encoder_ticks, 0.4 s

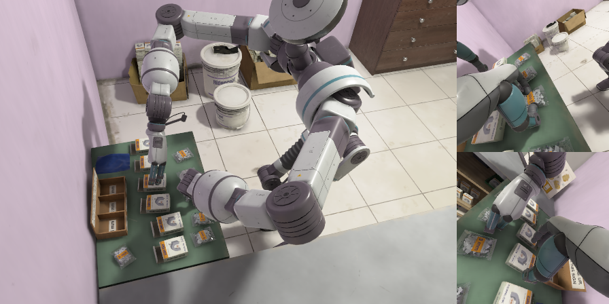R joints 116 39 -100 114 69 -43 1, 666 31 881, 22 -6 -97, 22 98 -1, 77, tips 21 9 153, 30 106 155, 5 107 154. L joints -47 129 47 119 111 -25 -45, 551 122 800, 1 0 -100, -1 100 0, 13, tips 24 -35 132, 26 -82 134, 8 -54 81. Torso joints 413. Base. Camera 724 993 2036, -23 -63 -74, -95 31 3
3368,2492,908,3343,2831,1557,2058,77,21,9,153,30,106,155,5,107,154,1509,3517,2581,3405,3308,1758,1537,13,24,-35,132,26,-82,134,8,-54,81,413,0,0,2048

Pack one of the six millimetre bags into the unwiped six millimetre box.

3356,2491,904,3338,2817,1563,2059,78,21,9,153,30,106,155,5,106,154,1523,3512,2584,3413,3313,1748,1541,13,25,-35,132,26,-81,135,8,-55,86,412,0,0,2048
